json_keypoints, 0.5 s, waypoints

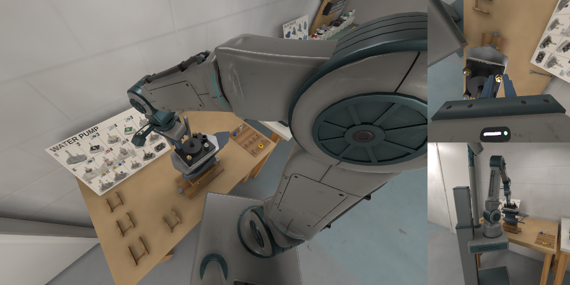R 267 341 310, 9 -4 -99, 35 94 0, 19. Base. Head 9 55. Camera -5 161 739, 57 9 -82, 15 -99 0
{"arm": {"points": [256.0, 345.6, 429.7, 260.4, 322.4, 310.4, 274.2, 359.4, 310.3]}, "base": [0.0, 0.0, 0.000], "head": [0.153, 0.958]}

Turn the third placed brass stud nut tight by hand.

{"arm": {"points": [264.0, 353.1, 429.8, 254.4, 336.1, 310.5, 281.7, 347.0, 310.4]}}
